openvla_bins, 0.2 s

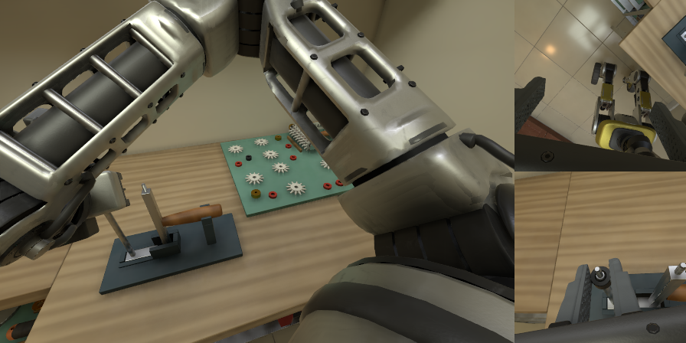R -255 44 328, -35 8 93, 89 -26 36, 20. L -396 -8 -39, 0 80 60, 70 -43 58, 110. Base. Head -46 37. Camera 1271, 0 -80 -60

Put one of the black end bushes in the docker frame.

127 147 143 128 128 128 28 128 128 128 128 128 128 255 128 128 128 128 128
